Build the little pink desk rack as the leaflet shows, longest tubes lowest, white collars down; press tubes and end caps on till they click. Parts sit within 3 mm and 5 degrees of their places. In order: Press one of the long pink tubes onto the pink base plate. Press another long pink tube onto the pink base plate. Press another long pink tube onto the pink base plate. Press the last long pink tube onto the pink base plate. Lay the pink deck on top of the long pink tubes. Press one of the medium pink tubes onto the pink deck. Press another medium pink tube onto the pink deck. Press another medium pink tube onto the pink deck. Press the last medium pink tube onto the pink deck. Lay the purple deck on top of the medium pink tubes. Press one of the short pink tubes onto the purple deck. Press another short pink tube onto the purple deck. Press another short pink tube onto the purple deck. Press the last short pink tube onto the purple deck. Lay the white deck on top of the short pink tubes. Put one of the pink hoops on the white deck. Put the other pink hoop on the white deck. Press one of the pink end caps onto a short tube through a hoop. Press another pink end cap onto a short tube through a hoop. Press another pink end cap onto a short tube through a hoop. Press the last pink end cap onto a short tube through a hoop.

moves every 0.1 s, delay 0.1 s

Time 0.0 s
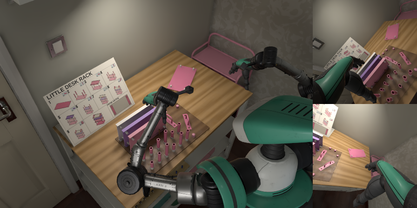C549 R593710470501600500460500592096t515488623i521606624m504606625r487607622l472604602e672711456 L501716429501600500541500409096t515512623i521394624m504394625r487393622l472396602e477730359

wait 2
Li501500500r500511501l500502501
Li502500500m501500500r500542494l502524507
Lm502500500r502564467l506554496
Li502500500m502500500r503552448l507562468
Lr502525453l504539454
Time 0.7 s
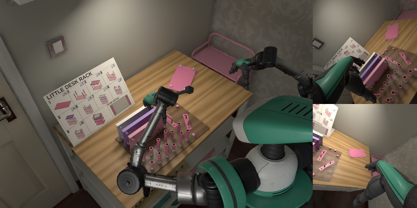C549 R593710470501600500460500592096t515488623i521606624m504606625r487607622l472604602e672711456 L501716429501600500541500409096t515512623i523394624m505394625r488449604l476436606e477730359

Ll502512462
hold
Lr500499497
R501488499498497503500e505491497 Lr500500498l500500498
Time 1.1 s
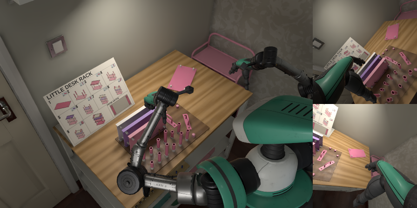C549 R593710470501600500460500592096t515488623i521606624m504606625r487607622l472604602e672711456 L501716429501600500541500409096t515512623i524395624m506394625r490460568l479461561e477730359

R501469499495493507500e511480494 Lr500499499
R502456498492490511500
R502456497491489513500
R502461496490489514500
